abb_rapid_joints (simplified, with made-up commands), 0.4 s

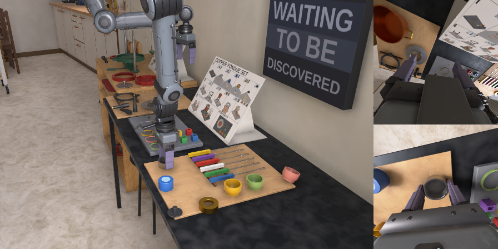R joints -7 64 -71 87 -11 -23 98, 93 -435 28, 0 0 -100, 21 98 0, 57. L joints 15 -9 -28 83 -4 -100 34, 463 -6 261, 0 0 -100, 0 -100 0, 94. Torso joints 648. Base. Camera -426 -1326 633, 51 75 -41, 83 -56 1
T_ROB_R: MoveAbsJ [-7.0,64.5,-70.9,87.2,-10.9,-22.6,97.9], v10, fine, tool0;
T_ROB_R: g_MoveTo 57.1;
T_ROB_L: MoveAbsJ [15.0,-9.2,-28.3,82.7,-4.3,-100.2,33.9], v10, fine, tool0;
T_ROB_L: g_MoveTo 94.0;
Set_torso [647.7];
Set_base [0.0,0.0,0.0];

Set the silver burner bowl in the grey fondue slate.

T_ROB_R: MoveAbsJ [-6.8,69.2,-70.1,97.3,-13.0,-27.7,98.2], v150, fine, tool0;
T_ROB_R: g_MoveTo 49.0;
T_ROB_L: MoveAbsJ [15.0,-9.1,-28.3,82.8,-4.3,-100.3,33.8], v10, fine, tool0;
Set_base [-0.1,0.1,0.0];
